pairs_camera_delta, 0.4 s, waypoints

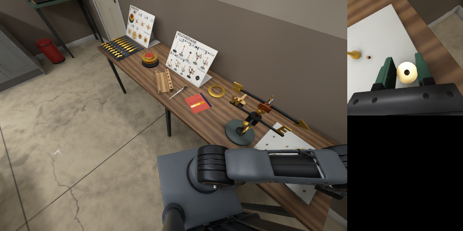R 756 314 642, 69 15 70, 34 79 -51, 38. Base. Camera 786, 0 -54 -84

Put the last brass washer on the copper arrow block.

position x=-33 y=-143 z=-67 rotation rx=+3.0 ry=-7.8 rz=-25.8 grip=-37 | base forward=+0 left=+0 turn_left=+0.0
